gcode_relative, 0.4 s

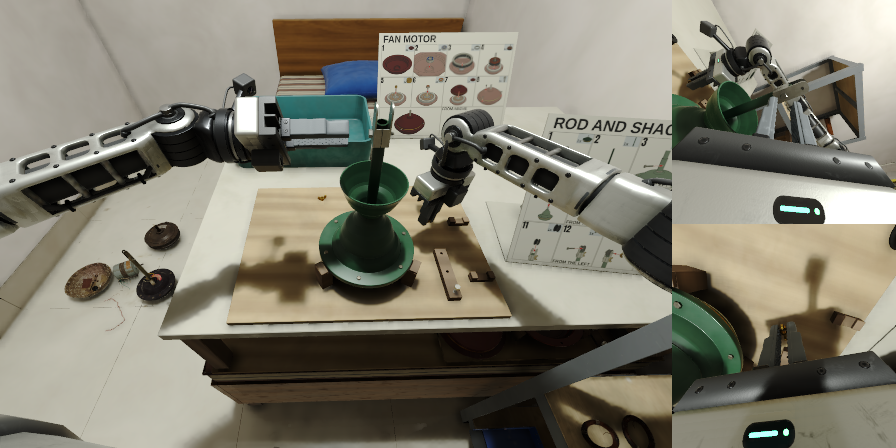R 554 -126 65, 0 7 -100, 62 -78 -5, 10. L 448 55 314, 17 -99 1, -58 -10 81, 20. Base. Head 8 49. Camera 117 11 513, 65 10 -75, 15 -99 0

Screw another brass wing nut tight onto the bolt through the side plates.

T1 G91 G1 X-4.3 Y15.1 Z60.6 A16.1 B-0.7 C2.5 S0.0
